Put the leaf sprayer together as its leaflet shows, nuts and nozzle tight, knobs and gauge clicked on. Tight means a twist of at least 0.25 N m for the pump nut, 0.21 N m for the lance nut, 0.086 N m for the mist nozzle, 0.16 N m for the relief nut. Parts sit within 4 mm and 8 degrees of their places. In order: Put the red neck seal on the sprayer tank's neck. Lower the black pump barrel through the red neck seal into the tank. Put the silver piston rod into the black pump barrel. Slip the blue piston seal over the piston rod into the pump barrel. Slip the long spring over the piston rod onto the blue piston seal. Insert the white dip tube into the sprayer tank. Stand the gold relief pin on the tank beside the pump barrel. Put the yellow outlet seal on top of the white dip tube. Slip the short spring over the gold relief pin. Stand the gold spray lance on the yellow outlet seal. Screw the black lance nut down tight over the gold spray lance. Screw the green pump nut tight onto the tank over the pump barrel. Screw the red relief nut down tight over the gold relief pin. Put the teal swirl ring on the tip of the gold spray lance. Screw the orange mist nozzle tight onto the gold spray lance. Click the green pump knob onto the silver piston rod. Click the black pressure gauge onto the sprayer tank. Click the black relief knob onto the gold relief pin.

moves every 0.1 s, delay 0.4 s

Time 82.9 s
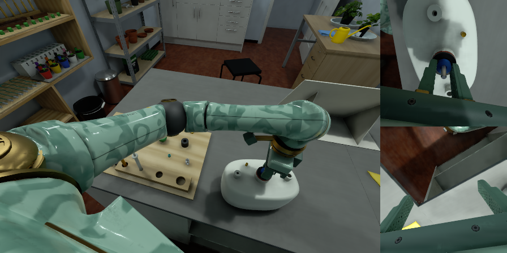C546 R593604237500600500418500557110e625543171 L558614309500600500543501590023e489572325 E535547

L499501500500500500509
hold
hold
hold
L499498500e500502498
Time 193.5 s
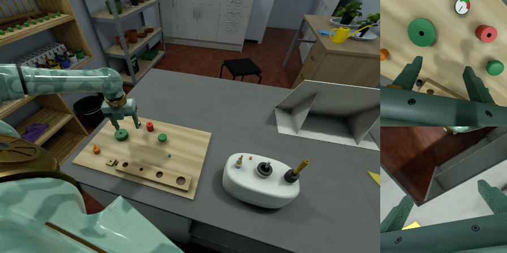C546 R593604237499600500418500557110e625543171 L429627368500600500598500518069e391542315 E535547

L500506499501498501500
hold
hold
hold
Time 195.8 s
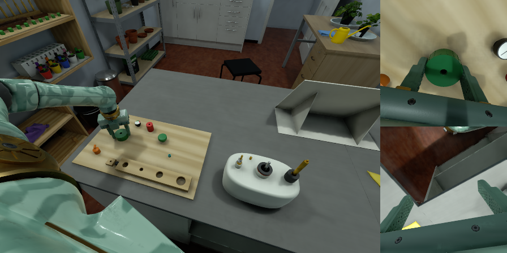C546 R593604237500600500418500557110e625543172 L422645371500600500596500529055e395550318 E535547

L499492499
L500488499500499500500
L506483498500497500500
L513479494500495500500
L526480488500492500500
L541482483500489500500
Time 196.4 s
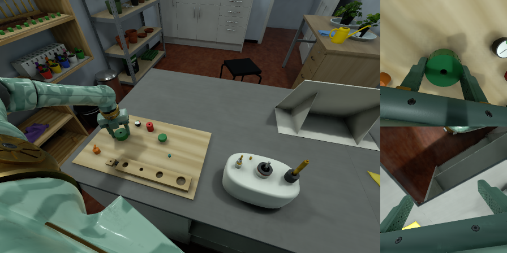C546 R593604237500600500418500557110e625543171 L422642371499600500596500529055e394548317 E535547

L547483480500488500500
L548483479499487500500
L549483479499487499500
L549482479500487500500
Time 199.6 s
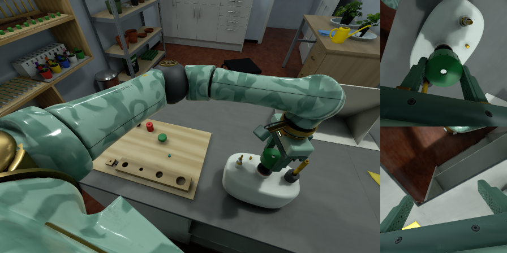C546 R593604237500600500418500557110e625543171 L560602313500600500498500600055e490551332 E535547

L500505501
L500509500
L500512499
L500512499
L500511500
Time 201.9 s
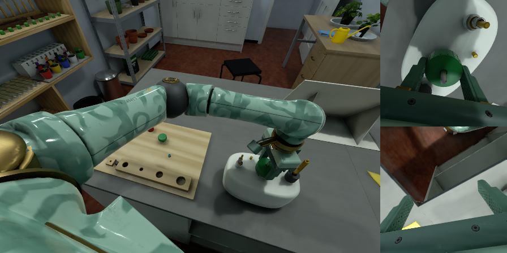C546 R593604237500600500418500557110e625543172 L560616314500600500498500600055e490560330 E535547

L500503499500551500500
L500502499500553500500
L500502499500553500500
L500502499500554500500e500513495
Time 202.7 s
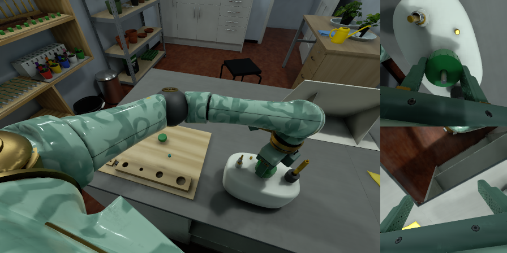C546 R593604237500600500418500557110e625543172 L560616314500600500591500541055e490567327 E535547

L501501499500553501500e501512493
L500501500501553500500
L499501500501553500500
L500501500501553501500
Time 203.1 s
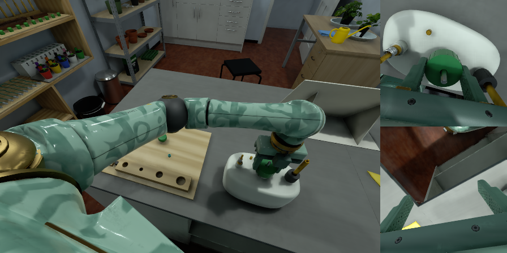C546 R593604237500600500418500557110e625543171 L560616314500600500593500464055e490570325 E535547

L500501500501552501500
L499500500501552500500e501510492
L499500500501553500500
L500500500501549500500
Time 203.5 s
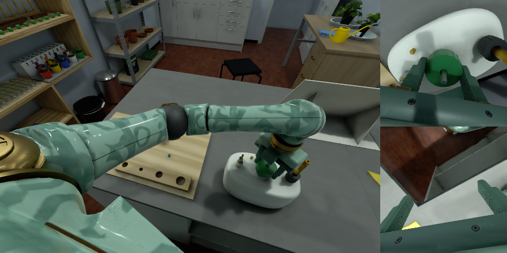C546 R593604237499600500418500557110e625543171 L560616313500600499539499408055e490575323 E535547

L500500500501530500500
L500500500501511500500
hold
hold
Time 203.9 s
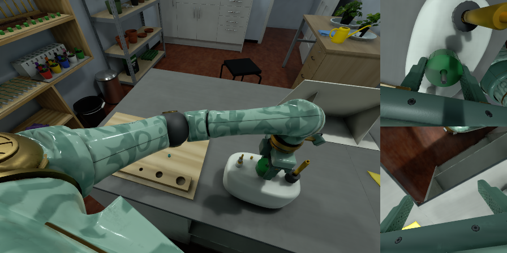C546 R593604237500600500418500557110e625543171 L560616313500600499463499407055e490578320 E535547

L500500499501500500510
hold
hold
hold
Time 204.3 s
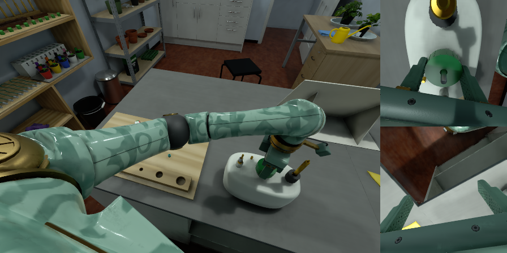C546 R593604237500600500418500557110e625543171 L560616314500600499447499416055e491579319 E535547

L499499500501498500500
L499500500500491500500
L500500500500482500500
L500500500500467500500e499498502
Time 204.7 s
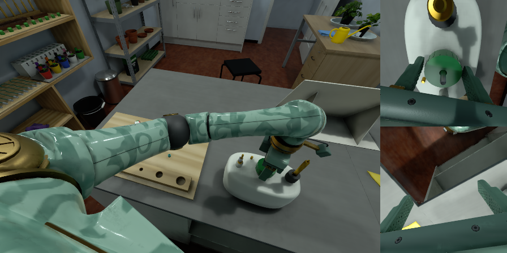C546 R593604237499600500418500557110e625543171 L560616313500600500446500416065e491579319 E535547

L499500500500453499500
L499500500500446499500
L499499500500445500500
L500500499500446500500
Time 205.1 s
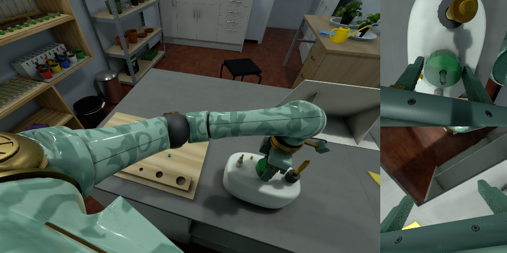C546 R593604237499600500418500557110e625543171 L560617313500600500473500404065e491578320 E535547

L500500500500446499500e499494504
L499500500500446499500
L499499500499446500500
L500499500499445500500
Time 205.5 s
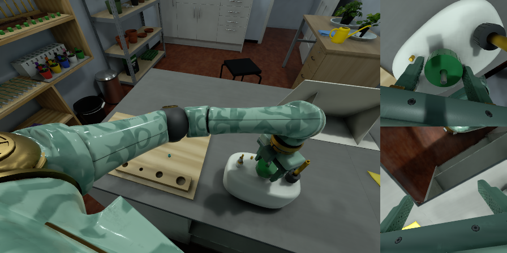C546 R593604237500600500418500557110e625543171 L560617313500600500561500421065e490573323 E535547

L500499500500446500500
L499500499500445500500e500493504
L499500499500445500500
L499500500500446500500
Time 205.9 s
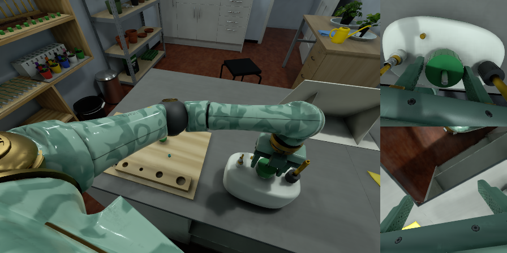C546 R593604237500600500418500557110e625543171 L560617314500600500598500480065e490570325 E535547

L500499500500446499500
L500500500500445499500
L499499500500446500500e501493502
L499499500500446500500
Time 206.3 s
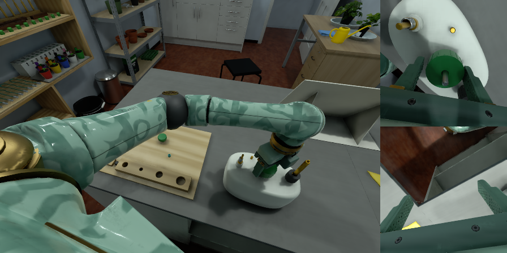C546 R593604237499600500418500557110e625543171 L560617313500600500581500559065e490566327 E535547

L500500499500445500500
L500500499499445500500
L500499500500445499500
L499499500500445499500
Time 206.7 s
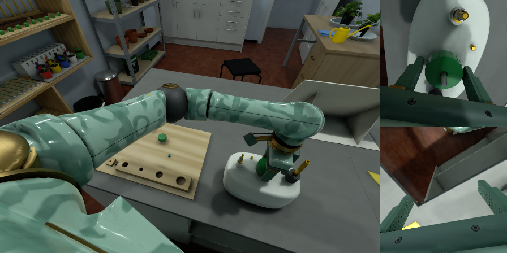C546 R593604237500600500418500557110e625543171 L560617314500600501511499599065e490562329 E535547

L499500499500445500500
L499500500500445500500e501492502
L499499500500446500500
L499499500500446499500
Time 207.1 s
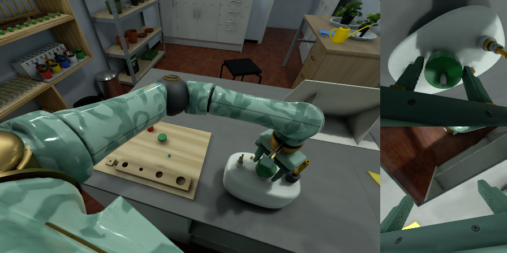C546 R593604237499600500418500557110e625543171 L560617313500600500434500575065e490557330 E535547

L499500499500449499500
L500500500500468500500
L500499500500489500500
hold
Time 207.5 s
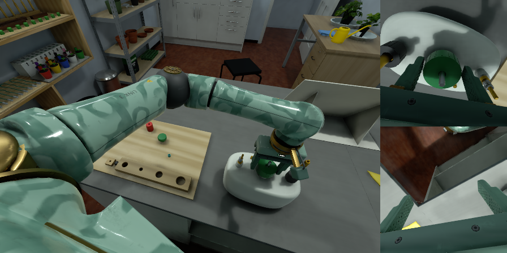C546 R593604237499600500418500557110e625543171 L560616313500600500400500503065e491552331 E535547

hold
L500500500500500500460
L500500500500500500460
L500500499500500500460
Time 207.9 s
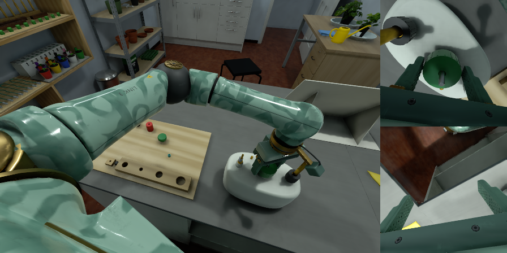C546 R593604237499600500418500557110e625543171 L560616313500600500403500474065e491550331 E535547

L499499499500500500490
L499500499500502500490
L500501500500509500490
L500503500500518500500
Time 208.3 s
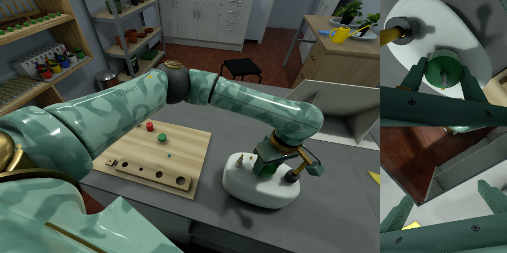C546 R593604237499600500418500557110e625543171 L560616313500600500403500474055e491550331 E535547

L500503500500534500500
L500503499500548500500
L500503499500554500500
L500503499500555501500e498515496
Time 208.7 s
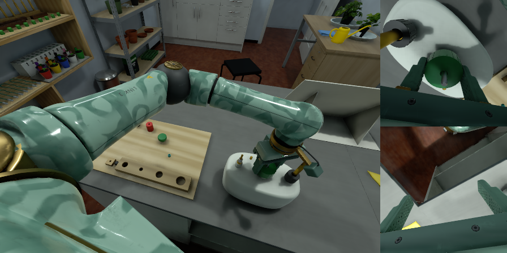C546 R593604237500600500418500557110e625543172 L560617314500600500401500487055e491551331 E535547

L500502500500555501500
L500502500500556501500
L500502500500556501500
L500502500500555501500
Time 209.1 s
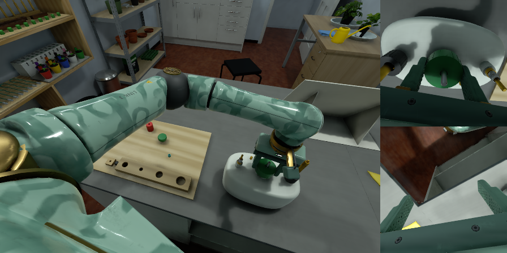C546 R593604237500600500418500557110e625543171 L560617313500600500419500559055e490556330 E535547

L500502500500555501500
L500502500500556501500
L500501500500555501500e500513495
L500501500501556501500
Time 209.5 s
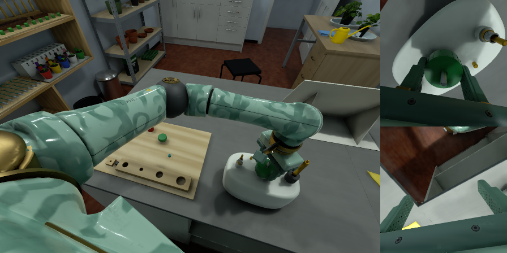C546 R593604237500600500418500557110e625543172 L560617314500600500489500599055e490561329 E535547

L500501500501556500500
L500501500500554500500
L500501500500554500500
L500500500501555500500
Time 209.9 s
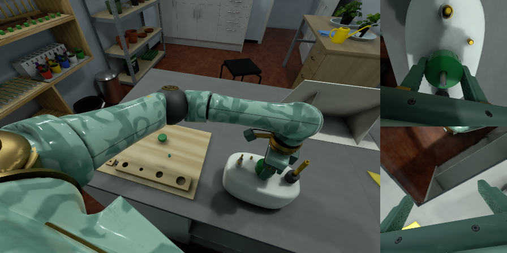C546 R593604237499600500418500557110e625543171 L560617313500600500567500575055e490565328 E535547

L500500500501556500500e501511494
L500500500500555500500
L500500499500555500500
L500500499501555500500
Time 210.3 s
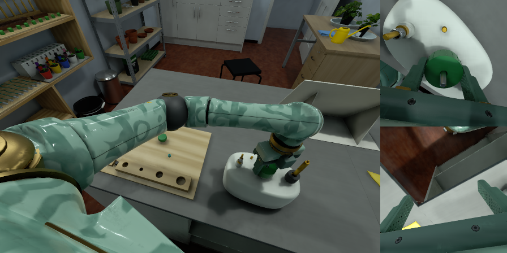C546 R593604237500600500418500557110e625543171 L560617313500600500600500502055e489569326 E535547

L500500500501554500500
L500499500501554501500e501510493
L500499500501554500500
L500499500501555500500
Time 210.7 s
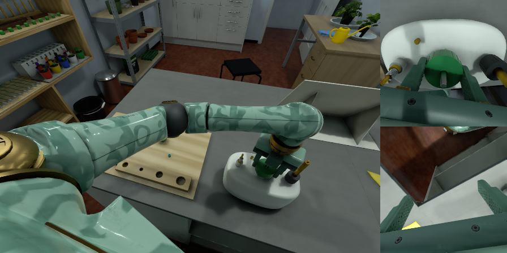C546 R593604237500600500418500557110e625543171 L560618313500600500568500427055e489573324 E535547

L500499500501555501500
L499499500501551500500
L499499500501532500500
hold
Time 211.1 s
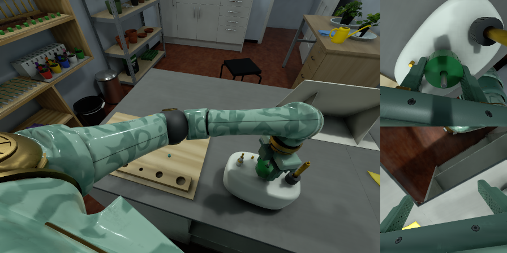C546 R593604237499600500418500557110e625543171 L560618313500600500493500400055e490577321 E535547

hold
L499499500500500500500
hold
hold
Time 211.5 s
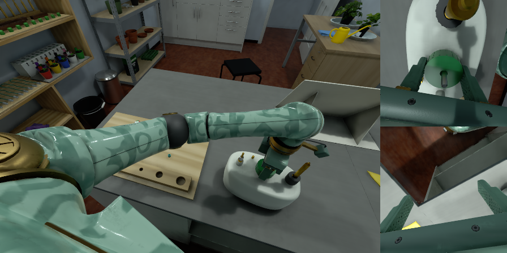C546 R593604237499600500418500557110e625543171 L560618313500600500447500415055e490578320 E535547

L500499499501500500510
hold
hold
hold
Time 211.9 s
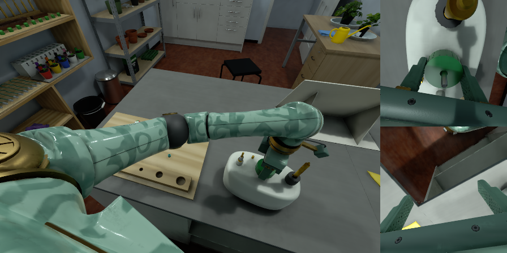C546 R593604237499600500418500557110e625543171 L560618314500600499447499415055e490578320 E535547

L499499500500499500500
L499498500500492500500
L500497500500482500500e500498501
L500497500500466500500
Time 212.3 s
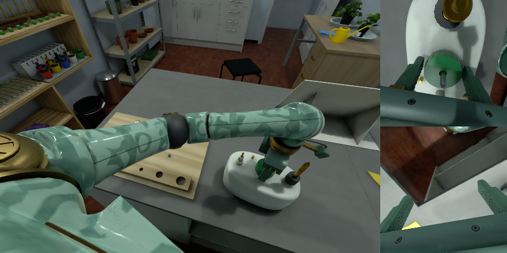C546 R593604237499600500418500557110e625543171 L560618313500600500447500415065e490578320 E535547

L500498500500452500500
L499499500500447499500
L499500499500446499500e498494505
L500500499500446500500
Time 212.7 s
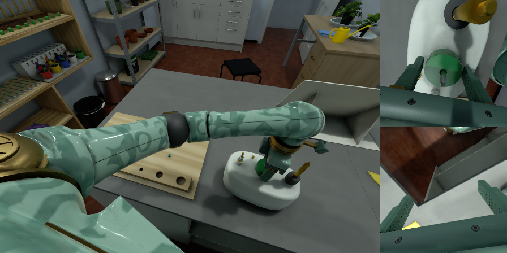C546 R593604237500600500418500557110e625543172 L560617313500600500474500404065e490577321 E535547

L500500499499445500500
L499499500500446499500
L499499500500446500500
L500499500500446500500e500493504
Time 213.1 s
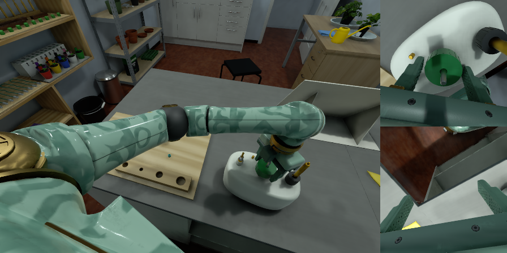C546 R593604237500600500418500557110e625543171 L560617313500600500552500415065e490573323 E535547

L500500500500444500500
L499500500500445500500
L499499500500445500500
L499499500500445499500
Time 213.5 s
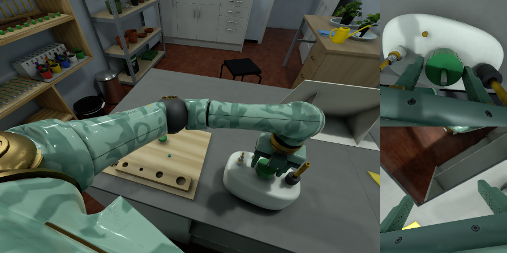C546 R593604237500600500418500557110e625543171 L560617313500600500598500480065e490569326 E535547

L499500500500446499500e499493503
L500500499500446500500
L500499499500446500500
L499499500500445500500
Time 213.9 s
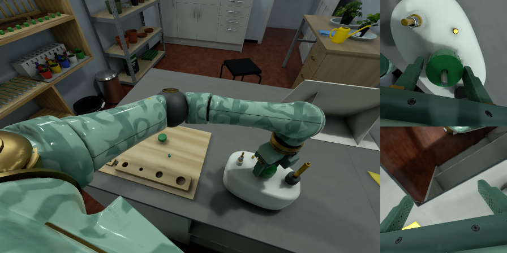C546 R593604237500600500418500557110e625543171 L560617313500600500581500559065e490564328 E535547

L499500500500445499500
L500500500500445499500
L500499500499446500500e501493502
L499499499499445500500
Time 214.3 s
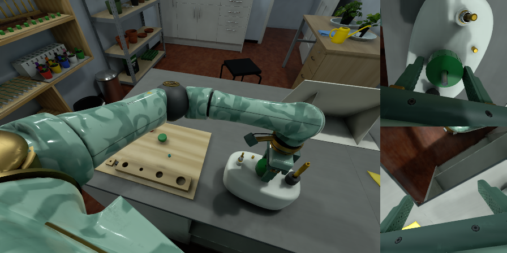C546 R593604237499600500418500557110e625543172 L560617314500600501500499600065e490560329 E535547

L499500499500446500500
L500499500501446499500
L500499500500445499500
L499500499500446500500
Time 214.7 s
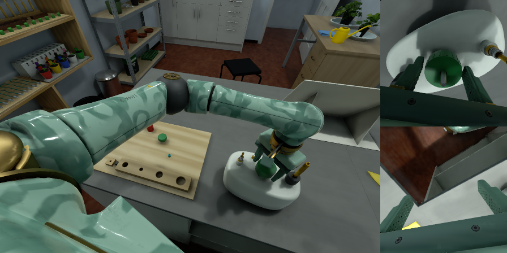C546 R593604237499600500418500557110e625543171 L560617313500600500434500575065e490556330 E535547

L499500500500449500500
L500499500500469500500
L499499500500489500500
hold
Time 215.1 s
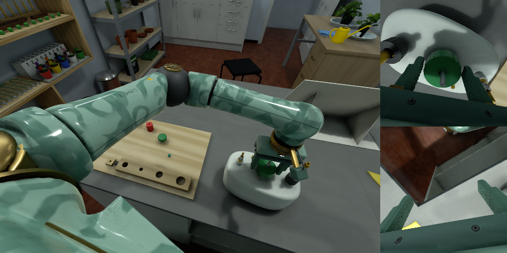C546 R593604237500600500418500557110e625543171 L560617313500600500400500493065e491551331 E535547

hold
L500500499500500500460
L500500499500500500460
L500499500500500500460
